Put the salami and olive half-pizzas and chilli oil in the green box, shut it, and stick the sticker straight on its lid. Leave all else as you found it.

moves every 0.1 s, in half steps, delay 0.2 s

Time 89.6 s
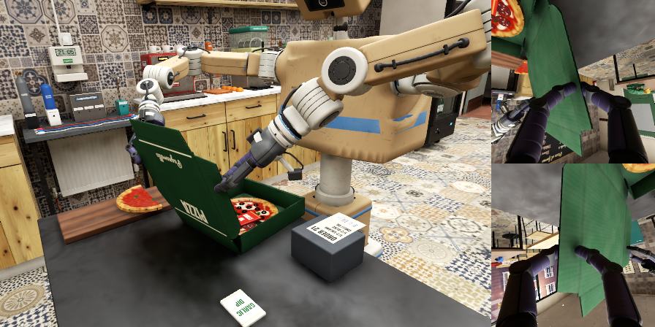C521 R435564440510559420598478497016t500477646i500509647e452510547 L487563390426566513485502401000t500514645i500498646e587497358

Rt500518494i500476486
Rt500523491i500470481
Rt500520491i500472481
Rt500518491i500471480
R501498502t500518492i500469480
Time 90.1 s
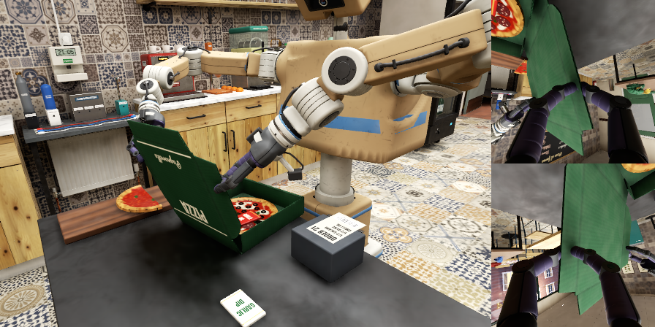C521 R435564440511559420598478498002t500485644i500504645e452510547 L487563390426566513485502401000t500514645i500498646e587497358

hold
hold
R509496509504516503500 L501496502503488501500
R519494515505528504500 L497496504507474501500
R524494519506530506500 L496492505508468502500
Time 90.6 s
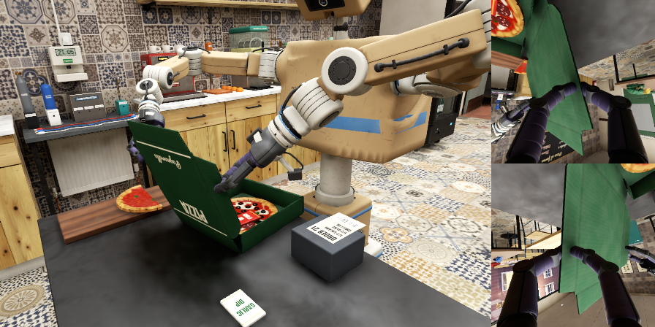C521 R435564440508559420597479494002t500484644i500503645e452510548 L487563390425566512488503401000t500514645i500498646e586497359

R526496518507530505500 L495492503508468502500
R525496516506530503500 L496494502509468504500
R525498516506532503500 L497494504507466505500
R526498518506532503500t500520491i500472480 L503496510506470503500i500530480
R526500518506532503500 L508496511505474504500
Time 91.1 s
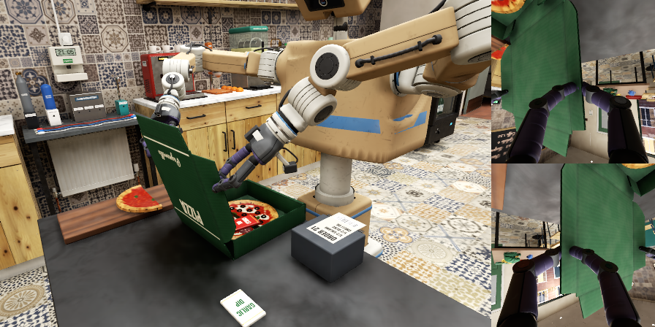C521 R440562445483562423593484467001t500484645i500502645e453507553 L485563391423564495516512402000t500514645i500498646e579495362

R526502515503532501500 L512500514503476505500e463482524
R530504513500534500500 L512502514502476504500
R533506510498534496500 L509504513503478501500
R531508506497532495500 L508504511504480503500
R522506502499520498500
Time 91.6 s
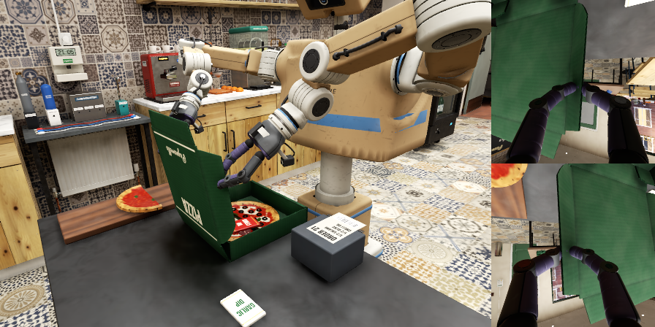C521 R447562448462562431579484441001t500484645i500502645e453502545 L487562395423562482535516408000t500514645i500497646e570491369

R512504501502508499500
hold
R507504501
hold
hold
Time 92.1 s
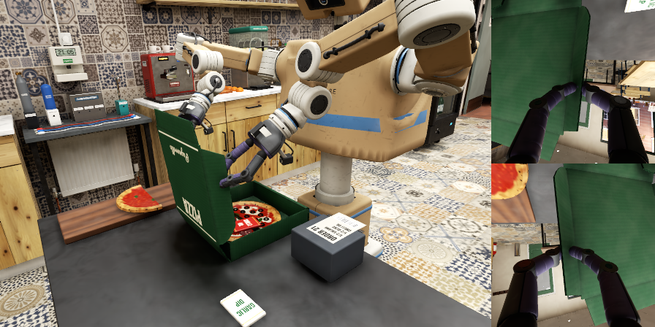C521 R449562449456561434574483435000t500485645i500501644e453499539 L487562395424561479538517409000t500514645i500498646e567490371

R504504498
R503504496 L500500496 B498500500
R502504495 L499500494 B497499500
R502504495 L498500492 B496499499
R498504492 L495500491 B494499499
R496504488 L493500488 B492499500
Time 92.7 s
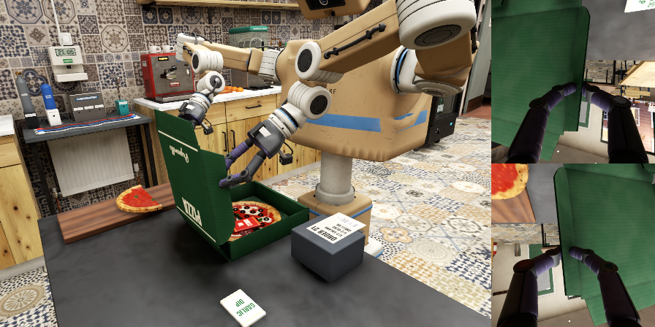C521 R448562448456561434574483435000t500485645i500502645e454499540 L487563395424561479538517409000t500514645i500498646e568490371

R496502488 L493500488 B492499500
R494502485 L491500484500496500500 B491498499
R490504481 L488500482 B490498499
R488504482 L488500482 B488498500
R490502481e500502487 L487500480t500479489i500531477 B487498500
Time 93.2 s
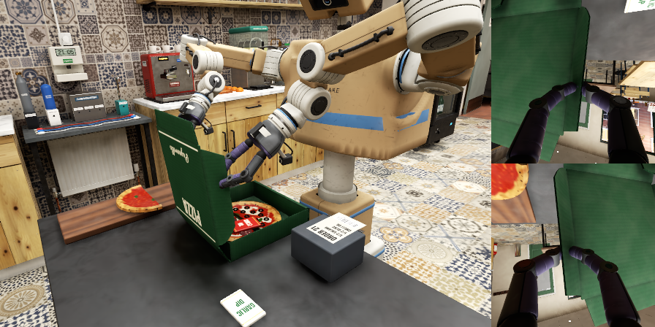C521 R448562448456562434574483435000t500485645i500501644e457501542 L487563395424562479539517410000t500514645i500498646e572492373

R489502479e500502484 L487498480i500530479 B487498499
R486502478e499506482 L485498476 B487498499
R483502477e499510485 L482500476 B485497499
R484502475e499508482 L481500474 B484497499
R485502476e500506479 L482498476 B484497499
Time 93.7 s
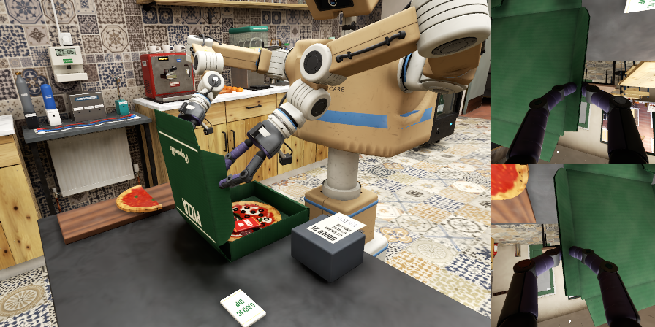C521 R448563448456562435573483434000t500485645i500501644e462501544 L487563395424562479539517409000t500514645i500498646e578494377

R485502476500500500500e500506479 L482498476 B485497499
R481502474e501506481 L481500474 B484497499
R481502474e502506478 L481500474 B483498500
R482502476 L481498474i500531478 B483498500
R484502475 L484498475 B484497499
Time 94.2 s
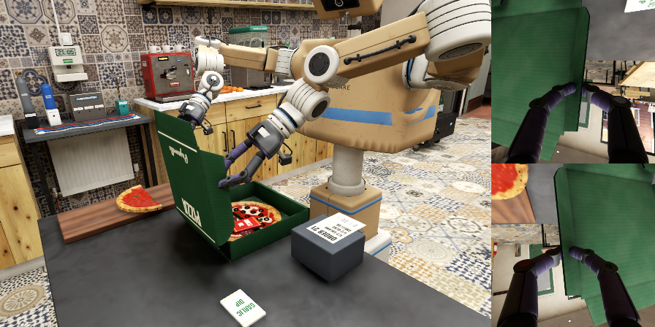C521 R448563448456561434574483435000t500485645i500501644e469502546 L487563395424562480538517409000t500514645i500498646e584496383

R483502473 L483498473 B484497499
R480502475 L480498475500496500500 B484497499
R483502477 L482498476 B484497499
R484502479500500500500 L483498477 B485497499
R484502479 L484498479e489508506 B486498499
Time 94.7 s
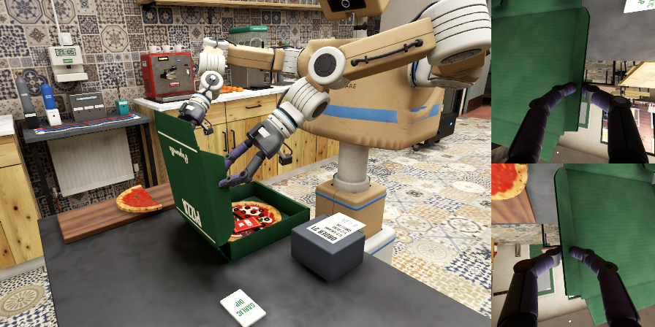C521 R448563448456562435573483434000t500485645i500502645e476504548 L487563395424562479539517409000t500514645i500498646e589498390

R485502481 L484498479e489502508 B487498500
R487502480 L487498480 B487498500
R488502482 L488498482 B488498499
R489502483 L490498482 B489498499
R489502483 L489498483 B490498500
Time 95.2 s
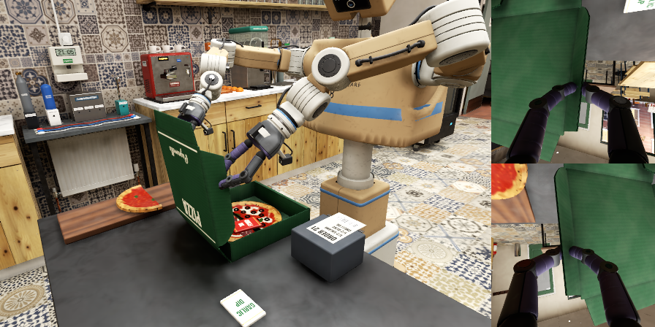C521 R449563448456561434574483435000t500485645i500501644e482505548 L487563395424562480539517409000t500514645i500498646e591499396

R491502487 L491498487 B490498500
R493502488 L493498488 B492498499
R495502491 L495498491 B494499499
R494502494 L493498492 B494499500
R497502495501500497500 L497498495 B495499500
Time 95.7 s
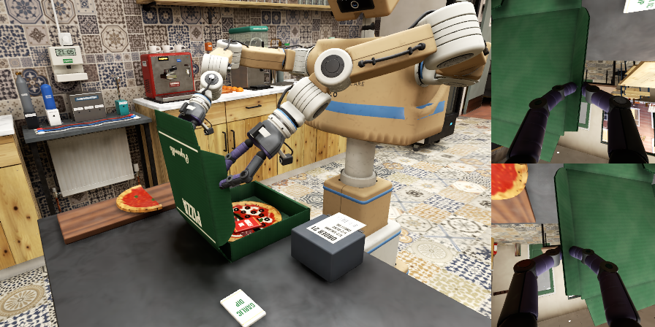C521 R448563448456561434574483435000t500485645i500502644e486506548 L487563395424562480538517409000t500514645i500498646e593501401

L501498497
R500502500 B499500500
R502502499500502500500
hold
hold
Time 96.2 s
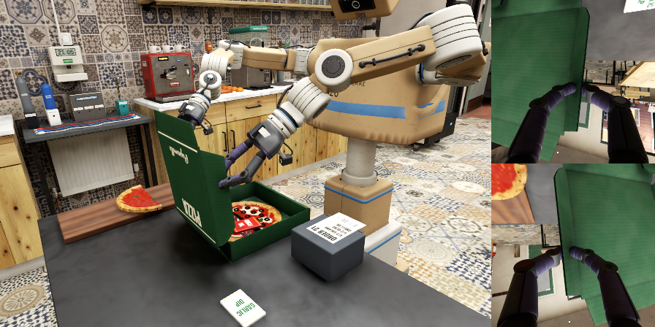C521 R448563448457562434574482435000t500485645i500501644e488506548 L487563395424562480538517409000t500514645i500498646e593501402

hold
R517498502498504501500 L509498513499494503500
R529500503497508499500 L514500526499492503500
R537504501496508497500t500519490i500473482 L515502533502490504500
R540506499497508499500 L515506535504490503500
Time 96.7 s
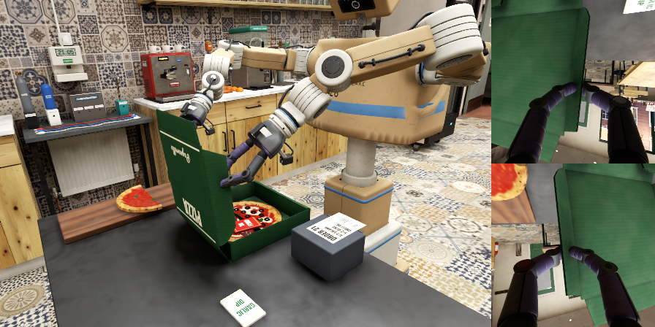C521 R451562449454561435572482433000t500485645i500501644e488506549 L488563397424561477541517410000t500514645i500499646e594501402

R542508498495508498500i500476483 L514506538504492503500
R544510497492508498500 L516508542503494505500
R547510499490506499500i500479485 L517508543503494510500
R549512503488504499500 L518510542505494513500
R550512505486504499500 L522510545506494515500
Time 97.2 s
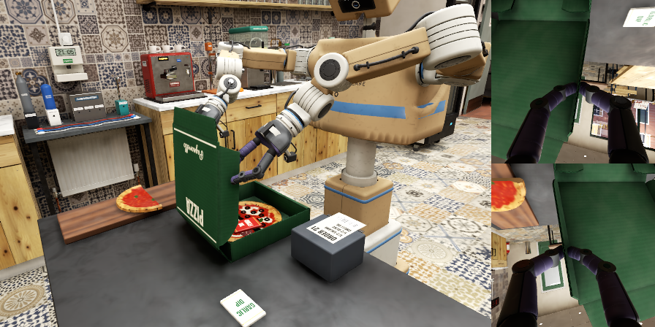C521 R459564451448557436566478428000t500484644i500498643e487508549 L493565404424558471548520414000t500513644i500500645e593501402

R550514505486504499500e499518498 L522510545505494513500e500514500
R549516507485504501500 L524514544503496514500e498516501
R549520510485502501500 L527516542502498517500e503522496
R549524515484500504500 L532520542502500517500e504524495
R548524517484498504500 L534522541501502515500
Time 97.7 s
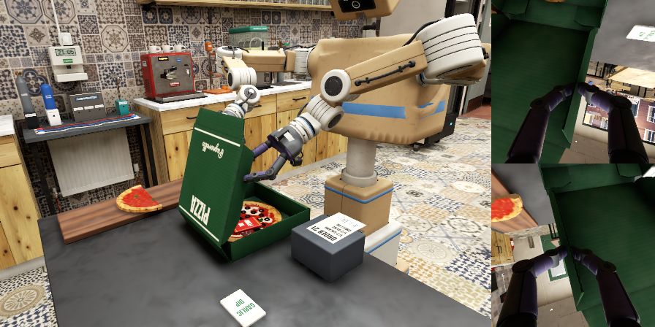C521 R470568454443547432562471427000t500485643i500499644e486512551 L500568413418547467549528418000t500513644i500500645e594506400

R546526518488498502500 L534524541500502513500
R545526516491498500500i500477483 L533524539502502512500
R545528516492496498500 L534526538505502509500
R542528518 L532524535505504504500
R541530517496496497500 L531526533504504503500
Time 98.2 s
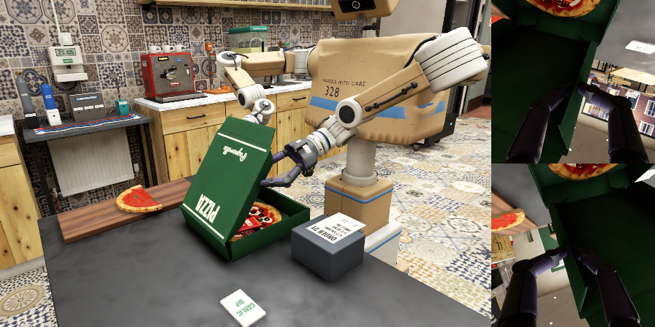C521 R480575461441538428563466430000t500485643i500499644e486516552 L509576420414538467547534418000t500513644i500500645e594511400

R537530514496496497500 L527526529504504503500
R530526509496494497500 L520522525e472496524
R528522505498494496500e516498462 L514522526504504500500e495528503
R527520504498496496500e498556501 L513520525505504502500e511578483
R526524506497496499500e494610523 L516522521502504504500e525620484
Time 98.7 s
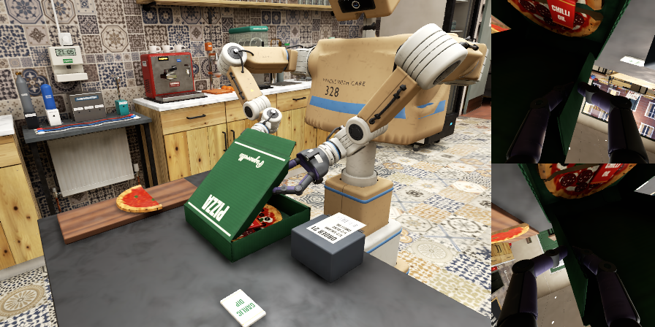C521 R487582465443537427564463432000t500485643i500499644e490511542 L516583426413538469545536418000t500513644i500500645e588511404

R521528509496496502500e504620516 L517526514498504505500e518620499
R518530513497496506500e514594501 L517528511494504506500e507588512
R518530513498494508500e518572499 L519530510491506505500e507568512
R509516513507488508500e495524528 L517514502490510499500t500480491e529518482
R498492513515482508500e469470569 L512490493489516488500e557464446
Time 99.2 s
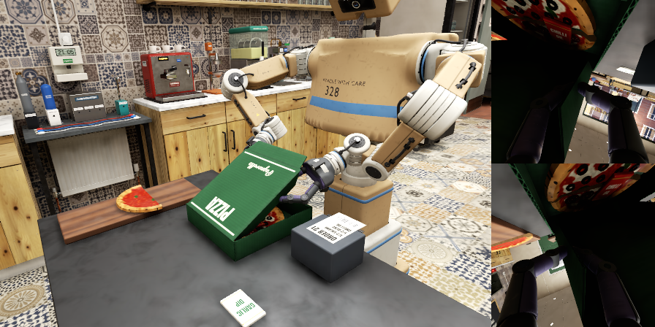C521 R490591469444537426566465433000t500485643i500499644e491536545 L520591428412537470543534416000t500513644i500500645e592537404

R491482516523476508500e464450597 L513478486486522483500e583444430
R489482522524474510500e472454599 L517480482483526482500e588450441
R493488520517480507500e484468572 L517486486487520484500e568464461
Rt500516492i500473481e496488534 L512494493
R498498508504498500500 L507498496499502498500t500485492i500532476
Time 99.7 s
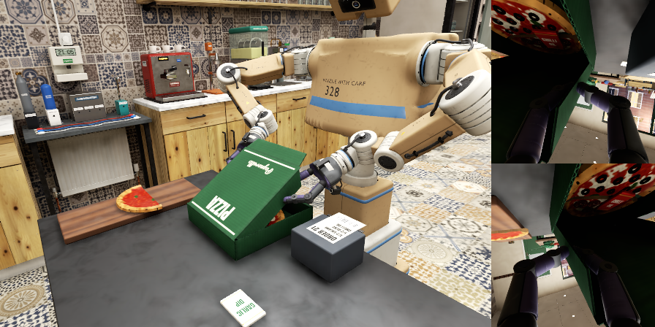C521 R488588472455545423579481442000t500489642i500502645e484527564 L523589425413546481530518406000t500510643i500497646e608528392

Rt500513494i500470479 L504498495
hold
R504498503500500500500 L504498503498498501500
hold
Lt500485493i500534475
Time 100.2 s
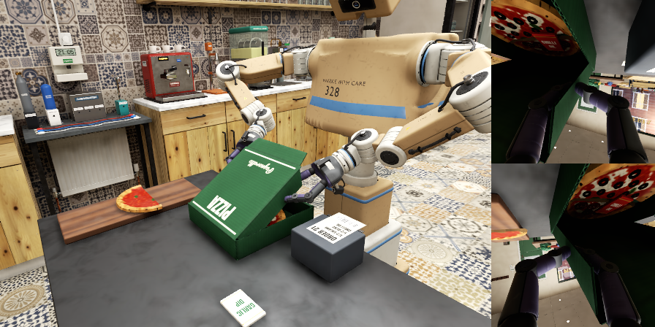C521 R489588472456547423580482443000t500489643i500502645e484526565 L523589425413546481530517406000t500510644i500497646e609528391

hold
hold
R504498503 L504498503498498501500
hold
hold
hold
